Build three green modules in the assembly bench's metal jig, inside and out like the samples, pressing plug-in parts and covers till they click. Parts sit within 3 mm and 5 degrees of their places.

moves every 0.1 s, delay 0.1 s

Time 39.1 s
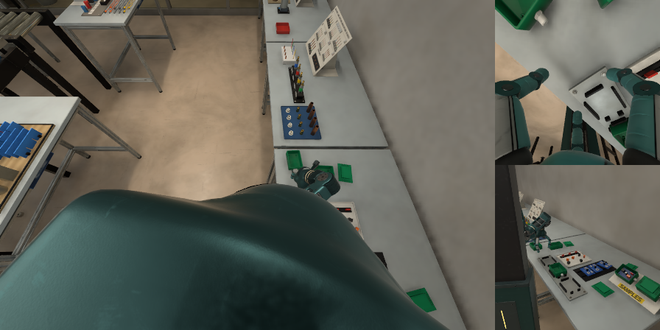C565 R564693310500600499538499408101t500441653i551530652m449529652e519642252

R500498496
hold
hold
hold
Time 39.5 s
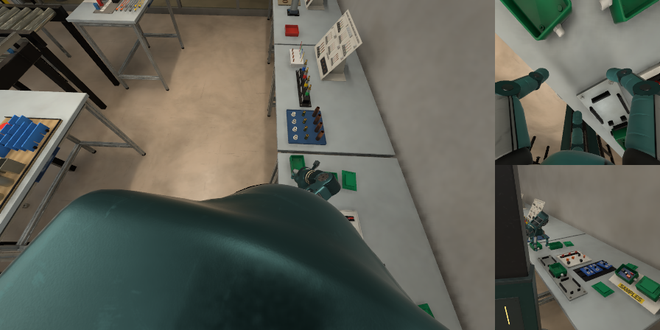C564 R565693310500600499538499408101t500441653i551530652m449529652e520642254

hold
hold
hold
hold
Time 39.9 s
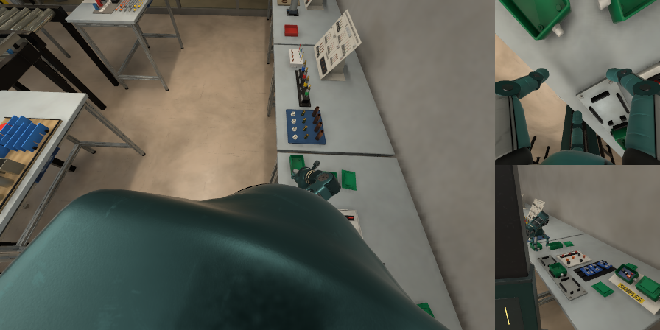C564 R565693310500600499538499408101t500441653i551530652m449529652e520642253

R501500503500501500500 B500500500
R503501510500503500500
R506502523500507500500
R509502534500510500500
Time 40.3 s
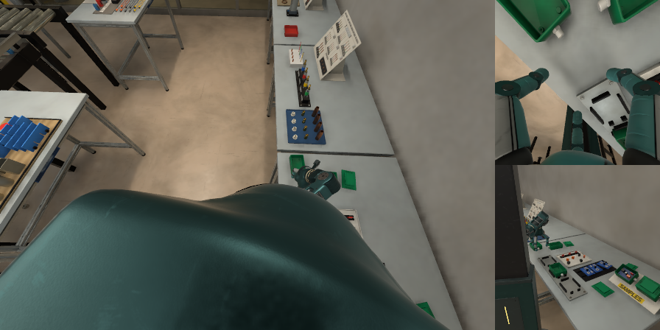C564 R565693312500600499536499407101t500441653i551530652m449529652e521642255

R511502542500512500500
R512503546501513500500
R513503548501514499500
R513503548501514499500
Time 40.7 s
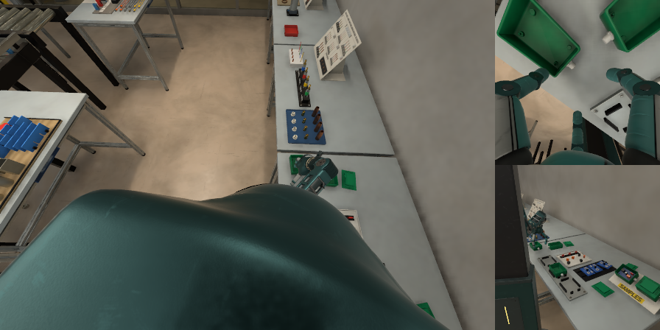C564 R570694328500600499521499402101t500441653i551530652m449529652e527639264

R512502546501514499500
R511502540501512500500
R508502529501509500500
R505501517501505499500
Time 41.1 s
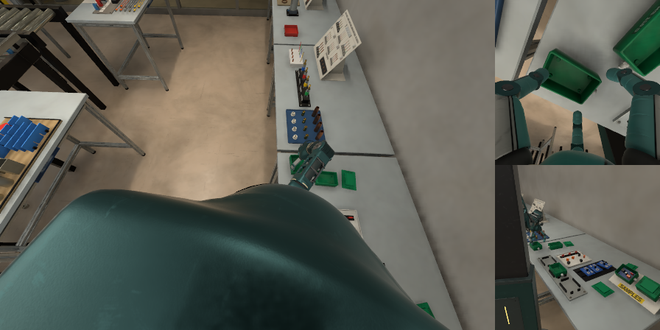C564 R575696347500600499501499400101t500441653i551530652m449529652e534631278

R502500507501502499500
hold
hold
hold
